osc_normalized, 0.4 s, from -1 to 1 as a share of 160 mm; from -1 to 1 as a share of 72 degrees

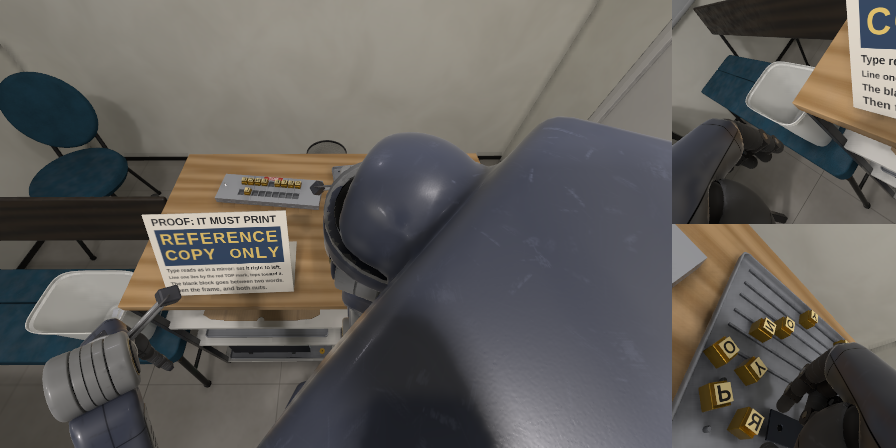R 215 -534 53, -19 -7 -98, 36 -93 -1, 16, tips 15 25 124, 15 68 125, 6 43 74, -10 40 66, -22 39 60. L 428 4 97, 0 0 -100, -100 0 0, 96, tips 15 12 123, 21 -106 124, 4 -106 125, -13 -107 122, -28 -104 102. Base. Head -62 54. Camera 66 -66 639, 27 -52 -81, -88 -47 0

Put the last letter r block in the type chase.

[0.050, 0.023, -0.133, 0.000, 0.000, 0.000, 0.67, 0.000, 0.000, 0.000, 0.000, 0.000, 0.000, 0.000, 0.000, 0.000, 0.000, 0.000, 0.000, 0.000, 0.000, 0.000, 0.000, 0.000, 0.000, 0.000, 0.000, 0.000, -1.00, 0.000, 0.000, 0.000, 0.000, 0.000, 0.000, 0.000, 0.000, 0.000, 0.000, 0.000, 0.000, 0.000, 0.000, 0.000, 0.000, 0.000, 0.000, 0.000, 0.000]
